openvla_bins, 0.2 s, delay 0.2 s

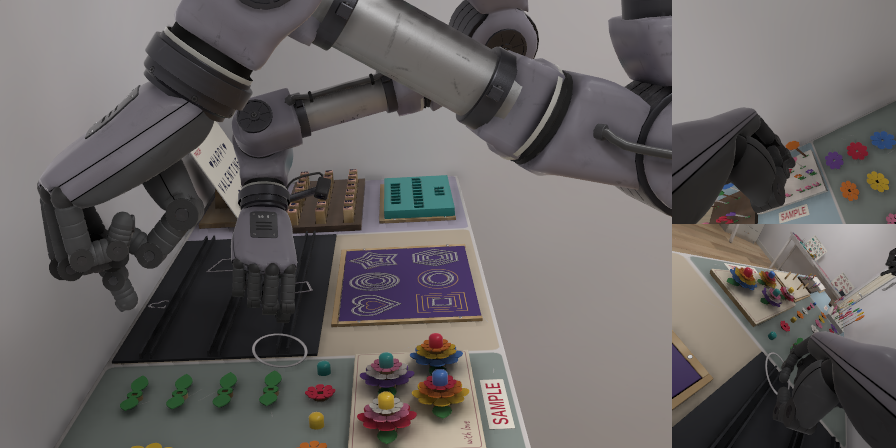R -78 119 1215, -8 96 28, 16 29 -94, 0, tips 15 35 108, 22 56 109, 5 44 74, -11 40 66, -27 38 59. L -134 45 616, 7 95 30, 99 -10 10, 0, tips 21 -44 80, 20 -47 125, 5 -44 74, -11 -40 66, -27 -37 59. Base. Camera 500, -7 -95 -30

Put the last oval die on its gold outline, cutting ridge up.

127 129 128 128 128 127 1 128 129 128 128 128 128 128 128 128 128 128 128 128 128 128 128 128 128 128 128 128 0 128 128 128 128 128 128 128 128 128 128 128 128 128 128 128 128 128 128
